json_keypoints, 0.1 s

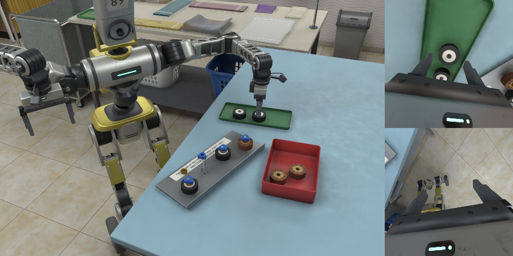R 345 -312 281, 0 0 -100, 0 -100 0, 110. L 311 486 61, 0 0 -100, 77 -64 0, 74. Base. Camera 1339 -310 891, -73 34 -59, 45 89 -5
{"right": {"points": [345.0, -312.4, 401.3, 345.0, -247.4, 281.3, 345.0, -377.4, 281.3]}, "left": {"points": [310.9, 485.6, 180.8, 346.6, 455.3, 60.7, 274.4, 516.0, 60.9]}, "base": [0.0, 0.0, 0.000]}

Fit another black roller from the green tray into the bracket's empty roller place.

{"right": {"points": [344.9, -312.3, 401.6, 344.9, -247.3, 281.6, 344.9, -377.3, 281.5]}, "left": {"points": [310.7, 486.0, 160.4, 346.6, 455.7, 40.3, 274.4, 516.4, 40.4]}, "base": [-0.1, -0.1, 0.000]}
